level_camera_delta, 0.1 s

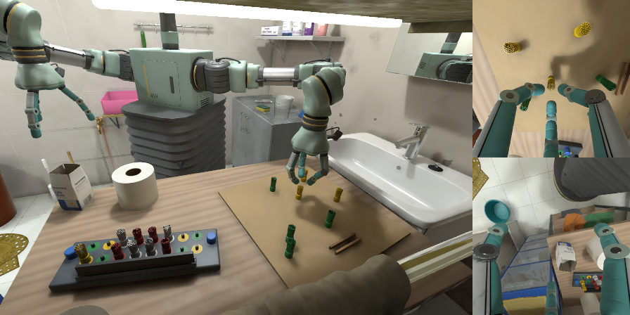R -491 211 567, 0 100 0, 92 0 -38, 142, tips 0 -82 147, 71 41 147, -71 41 147. L 195 332 498, 0 100 0, 80 0 -60, 26, tips 0 21 147, 18 -11 146, -18 -10 147. Base. Camera 413, 1 48 88, 100 -3 0

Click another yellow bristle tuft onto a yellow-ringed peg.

R500500500 L502505500500500500499t500500500i500500500m500500500 B500500500
